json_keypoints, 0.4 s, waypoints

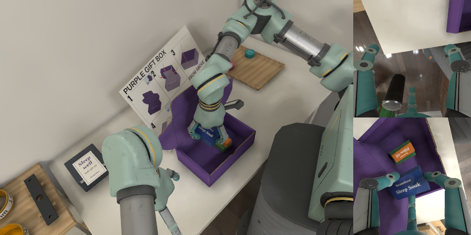R 421 -15 135, 5 -3 -100, -16 99 -4, 60, tips 0 -39 147, 32 18 146, -33 19 146. L 418 288 236, 0 0 -100, 0 -100 0, 142, tips 0 82 147, 71 -41 147, -71 -41 147. Base. Camera 225 422 798, 38 -53 -76, -89 -45 -13
{"right": {"points": [414.4, -10.9, 255.2, 426.8, -54.4, 137.1, 414.4, 24.6, 133.8], "thumb": [0.0, -38.7, 146.5], "index": [32.5, 18.3, 145.9], "middle": [-33.3, 18.6, 146.4]}, "left": {"points": [418.7, 287.7, 356.4, 418.4, 206.5, 236.5, 418.4, 368.6, 236.3], "thumb": [0.0, 82.0, 146.6], "index": [71.1, -41.1, 146.5], "middle": [-71.1, -41.0, 146.5]}, "base": [0.0, 0.0, 0.000]}

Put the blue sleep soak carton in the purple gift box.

{"right": {"points": [423.8, 4.1, 247.0, 435.9, -31.2, 128.4, 425.8, 33.0, 126.1], "thumb": [0.0, -29.6, 144.6], "index": [24.2, 12.6, 143.9], "middle": [-22.9, 11.2, 143.4]}, "left": {"points": [418.4, 286.8, 356.7, 418.1, 205.8, 236.7, 418.1, 367.9, 236.7]}, "base": [0.0, 0.0, 0.001]}
